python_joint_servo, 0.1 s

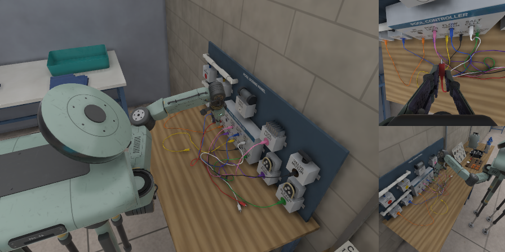R joints -78 110 72 90 -91 -100 -11, 711 316 280, 21 29 -94, 0 -96 -29, 13. Torso joints 619. Base. Camera 217 -579 1072, 27 72 -63, 94 -35 0
arm.servo_j([-1.367, 1.919, 1.249, 1.570, -1.587, -1.745, -0.201])
arm.gripper.move(0.013)
torso.move(0.619)
base.move(0.000, 0.000, 0.000)

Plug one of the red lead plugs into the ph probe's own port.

arm.gripper.move(0.000)
base.move(0.000, 0.005, 0.000)
